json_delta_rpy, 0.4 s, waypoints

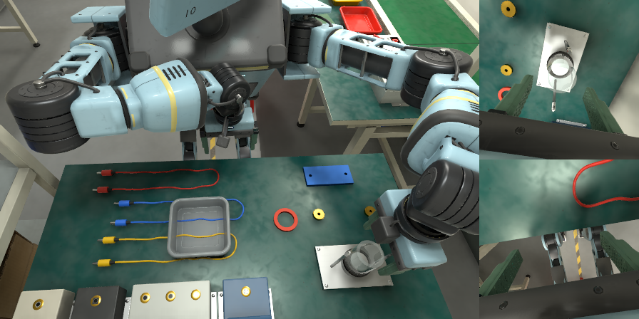R 305 33 47, 0 1 -100, 0 -100 -1, 110. L 624 274 143, 0 -1 -100, 100 -5 0, 71. Base. Camera 739 -3 644, -55 8 -83, 11 99 2

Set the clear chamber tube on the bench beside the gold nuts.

{"right": {"position": {"x": -0.2, "y": 0.1, "z": 0.1}}, "left": {"position": {"x": 1.5, "y": -0.5, "z": -51.1}, "rotation": {"roll": 0.1, "pitch": -0.3, "yaw": 0.0}}}
